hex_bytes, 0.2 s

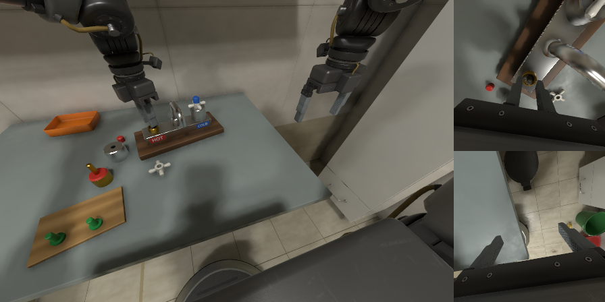R 250 225 367, 0 100 0, 95 0 31, 110. L -229 256 381, 0 100 0, 77 0 -64, 26. Base. Head -18 45. Camera 343, 0 71 70, 100 0 0

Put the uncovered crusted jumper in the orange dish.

800800800800800800000802800848800800800C2F800800800800800
